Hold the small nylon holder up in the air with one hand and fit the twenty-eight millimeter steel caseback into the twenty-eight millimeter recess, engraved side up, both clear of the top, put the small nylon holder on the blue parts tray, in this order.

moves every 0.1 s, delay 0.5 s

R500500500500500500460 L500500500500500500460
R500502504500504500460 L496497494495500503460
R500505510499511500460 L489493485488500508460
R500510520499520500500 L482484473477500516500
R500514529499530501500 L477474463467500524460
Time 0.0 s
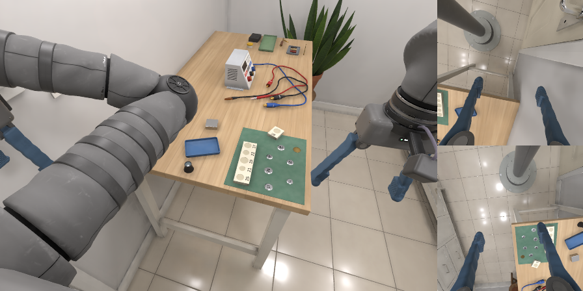C546 R565584309500600500403500524124e637544275 L406585320500600500403500523124e480555337

R500518535499537501460 L479463459459500530478
R500519538499540501460 L485454461455501533500
R499520539499541501460e487523516 L497449469453501533500
R499519540499541501460e486524516 L508445478452501532500
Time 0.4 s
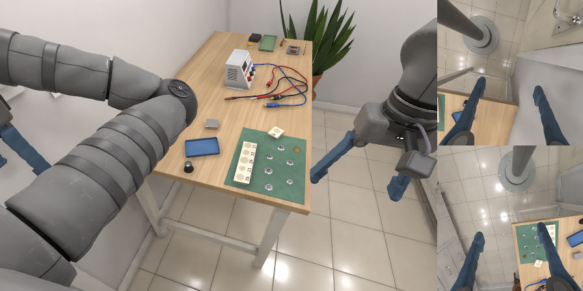C546 R565586312500600499406500533113e637545276 L403583316492599490403495523086e479559337

R499519540499541502460 L522445488452501532500e494578458
R500519539500541502461 L533447497451501531500e487579451
R500520539500541502500e488516511 L544452505451501530500e479579445
R500520539500541502500 L554459512451500529500e479571440
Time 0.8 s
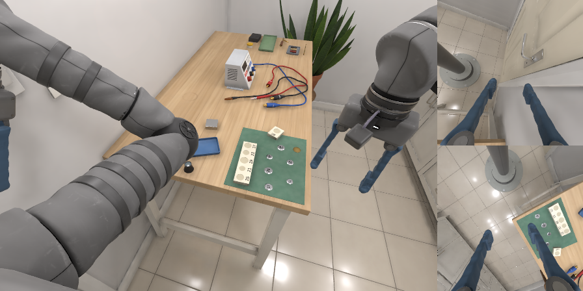C546 R565592324498600497428500570084e633550281 L397570304461575447409474532064e479582331

R499519540501541502500 L562468517452499527500e474564438
R499519540501541502500e486515512 L567477520454497525500e478555436
R499519540501541501500e486513511 L569486522455495523500e480546436
R500519540501542502500e485511512 L570494524456493521500e477540437
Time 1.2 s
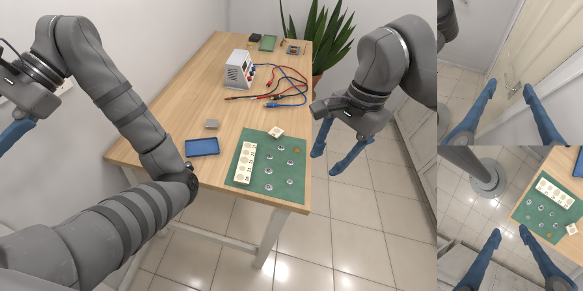C546 R565597335495600497462501593044e630556285 L404554301442528423419465548064e478601320

R500519541502542502500e485510511 L570501525456490519500e478533437
R500519541503542502500e484510511 L569507527456486518500
R499519540503541501500e484507512 L565511530456480516500e480522441
R500519540502541501500e483504513 L559514534456474514500e482517444
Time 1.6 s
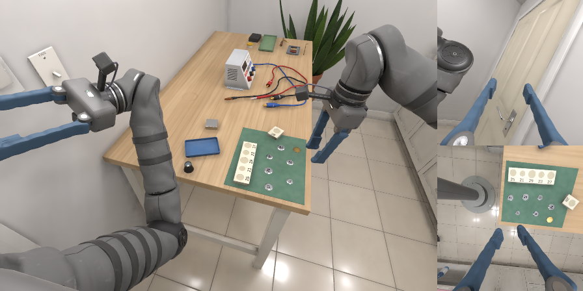C546 R565604350492600500515501599034e624562290 L427543307444462426430474566064e469626296

R500519541503541501500e481503514 L549514540457468513500e487512451
R500519541503541501500e480502514 L538513545459463512500e495507457
R500519541503541501500e478501515 L532513551462459513500e490506467
R500519540503541501500e476498516 L531515556465458517500e491504473
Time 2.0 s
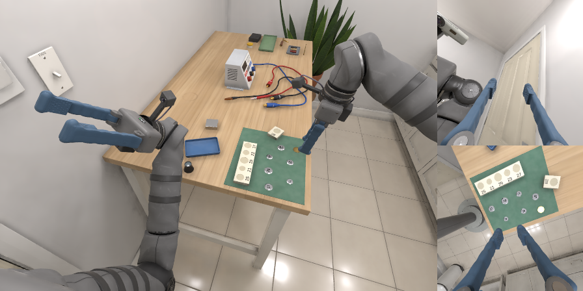C546 R565611363491600505559501581034e618565294 L449544315464421451425493565064e464636275

R500519540503541500500e473496517 L534518558468459521500e492503479
R501520540504541500500e469498518 L538522559471461525500
R500522541504541499500e464498519 L541525557475464528500
R500526541504541499500e458501519 L543528556478467531500
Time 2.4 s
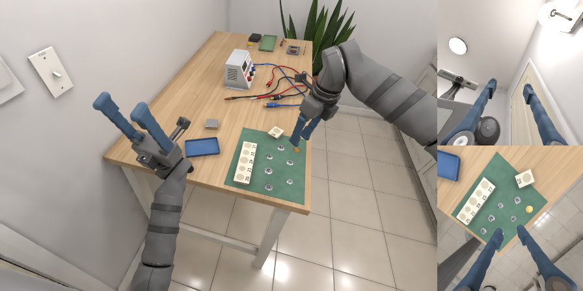C546 R565617375494599509586501551034e613566298 L463548327486403480408505538064e461639263

R500530537503537499500e455502518 L545531552482470533500
R500534531503531499500e455505515 L546534550485472535500
R501532521502522499500 L547537547488474537500
R500526512502512499500 L546540545491475539500
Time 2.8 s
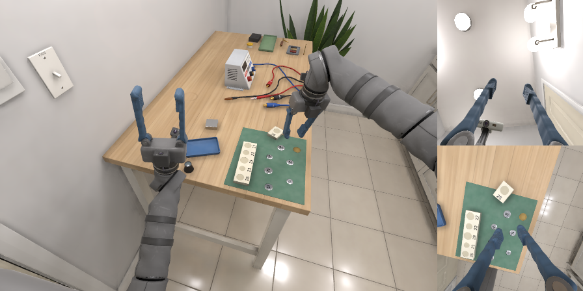C546 R565623388499599513600500506034e604565304 L474553346510402514401489494064e459640257

R500517505 L544543543494476542500
L541547543496476545500
L535546541499478546500
L527543537501480543500
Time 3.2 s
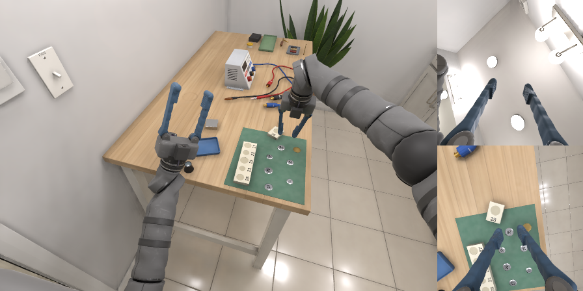C546 R566635400506599515593500463034e586566311 L492565364538418543423446466064e455640256

L522538533503483540500
L518532528504486535500
L515526523505488531500e399446581
L511523520505490527500e412436583
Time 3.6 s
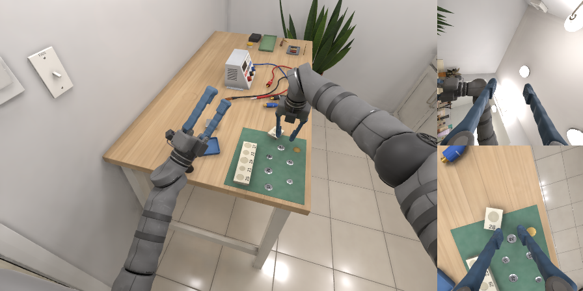C546 R566639402507599515591500459034e583568311 L506580378558444560467417454064e444641263

L509525520504491527500
L516529523505493532500
L528534526508494540500
L539541528510497549500
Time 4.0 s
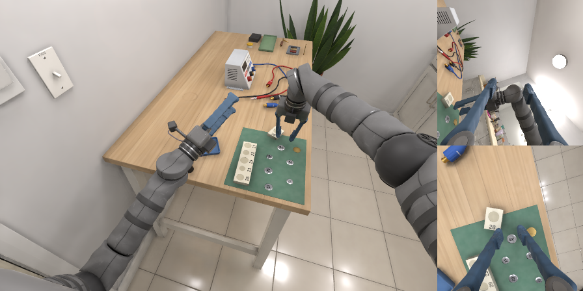C546 R566639402507599516591500459034e584568311 L514590388565467568511415448064e420633281

L545546528510502554500
L540549529508506556500
L528551532506510556500
L510544535503509551500
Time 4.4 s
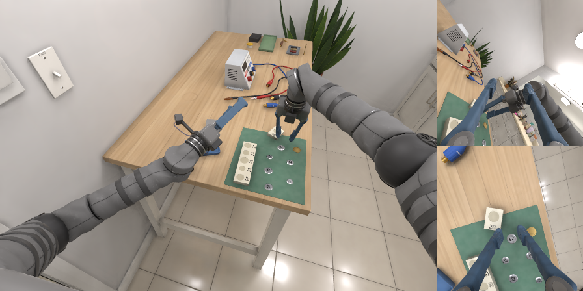C546 R566639402507599516591500459034e584568311 L520599395567484573543428445064e404613306

L494530534501507540500
L486516527499504527500
L489507516
hold
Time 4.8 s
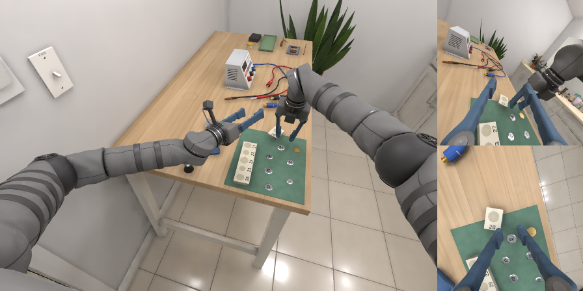C546 R566639402507599516591500459034e583568311 L534614404569517570572471436064e412588329

hold
L500500500
L500500500500500501500
hold
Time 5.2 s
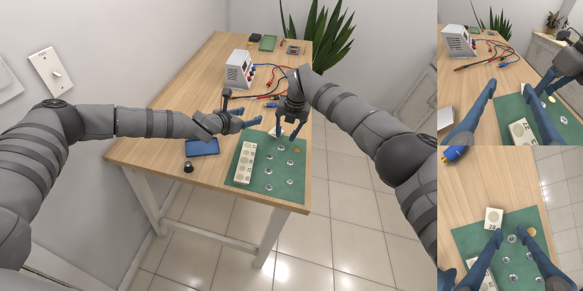C546 R566639402507599516591500459034e583568311 L532622413563539567573499432064e418569338

hold
hold
hold
hold
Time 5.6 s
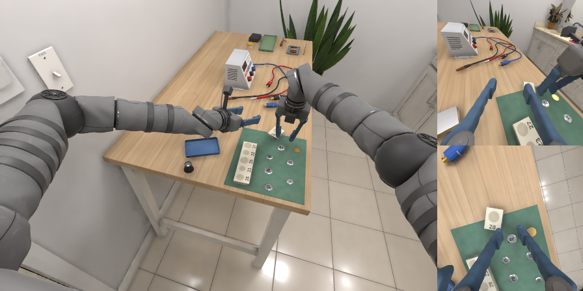C546 R566639402507599516591500459034e584568311 L531623414562542566573500431064e420564340

R500503501500500500473
R500506501
R499510501
R499513501
R498515501
R499516501
R499515500
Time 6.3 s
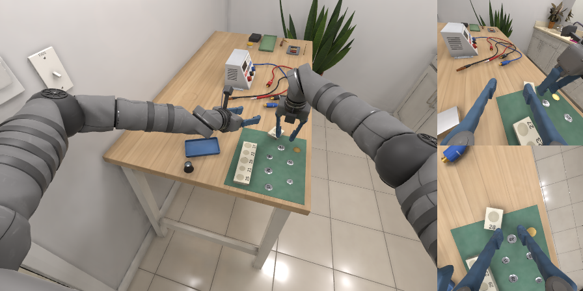C546 R566639402507599516591500459034e583568311 L531623414562542566573501431064e420564340

R499514498
R496510494500498500500
R494505489500496500500
R491504483500494500500
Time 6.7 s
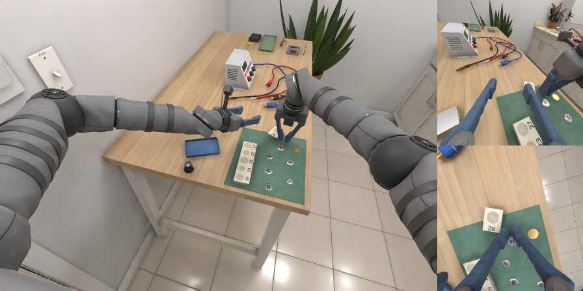C546 R565644402507599515591500459004e581570311 L531623414562542566573501431064e420564340

R490504478500493500500
R489504475500492500500
R489504473499492501500
R489504470499492501500
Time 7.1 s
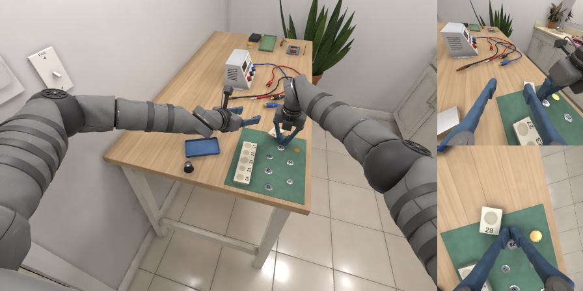C546 R565647402507598516592500460004e582572311 L531623414562542566573501431064e420564340

R490504469499493501500
R491504469499494500500
R491504469499495500500
R492504469499495500500
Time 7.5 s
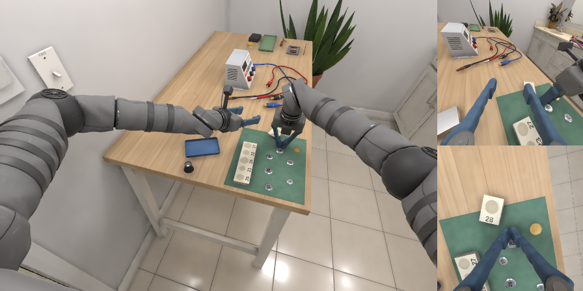C546 R562647395506598517595500467000e592574307 L531623414562542566573501431064e420564340

R492505468499495500500
R493505468499493500500
R492505468499490500500
R492505468498486500497
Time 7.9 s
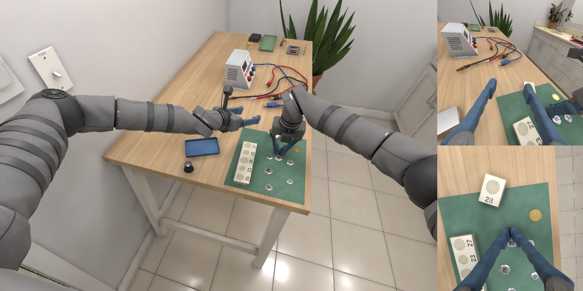C546 R559647387504598518597500474002e598575304 L531623414562542566573501431064e420564340

R493505468498483500500
R494505468498480500500
R495506469498478500504
R497506472499476500500e517504486
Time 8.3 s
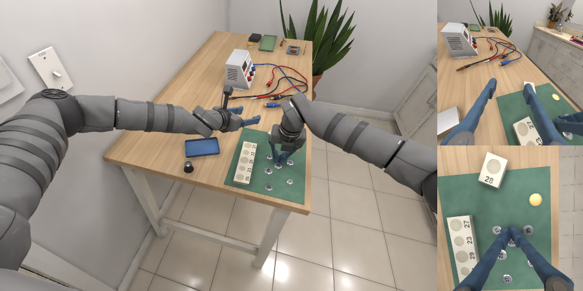C546 R556647378504598518598500480000e605575301 L531623414562542566573501431064e420564340

R497506475499476500497
R498506477499475500500
R499506479498475500500
R500506481498475500500
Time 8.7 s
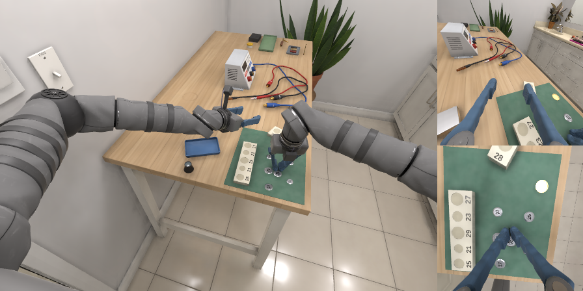C546 R553647367500598518600500501000e613575296 L531623414562542566573501431064e420564340

R501506482498475500500
R502506483499475500500
R503506483499476500500
R508506482499482500503
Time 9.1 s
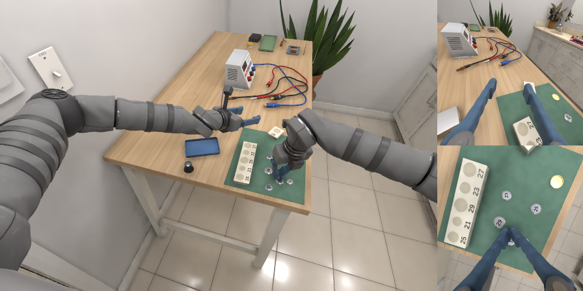C546 R552647360495598518596500528000e617575292 L531623414562542566573501431064e420564340

R512506479499488500500
R517506476499494500497
R520506475
R521506475
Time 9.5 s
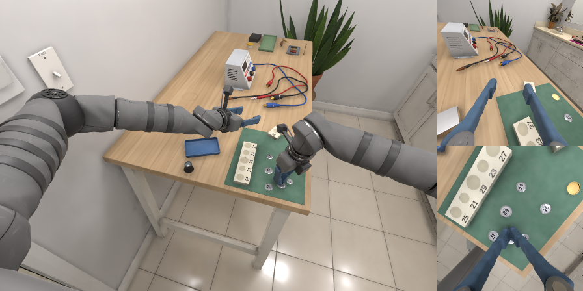C546 R552647355491598515584500554000e621573290 L531623414562542566573501431064e420564340

R521506476
R517506480
R512506485499501500506
R508506491
